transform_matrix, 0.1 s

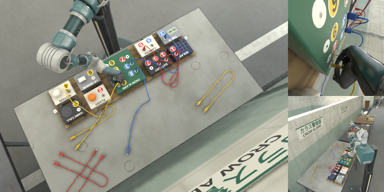R 239 -418 51, 59 -63 -51, 70 71 -6, 0, tips 13 37 105, 18 57 109, 7 45 63, -10 43 56, -22 42 51. Base. Camera 512 -670 1187, -9 22 -97, 91 40 0
matrix: -0.399 0.704 0.587 0.239 0.329 0.708 -0.625 -0.418 -0.856 -0.056 -0.514 0.051; gripper: 0.000; thumb: 0.013 0.037 0.105; index: 0.018 0.057 0.109; middle: 0.007 0.045 0.063; ring: -0.010 0.043 0.056; little: -0.022 0.042 0.051
base: 0.000 0.000 0.000

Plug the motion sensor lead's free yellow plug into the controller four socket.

matrix: -0.410 0.703 0.581 0.237 0.328 0.708 -0.626 -0.418 -0.851 -0.066 -0.521 0.045; thumb: 0.020 0.059 0.090; index: 0.024 0.033 0.089
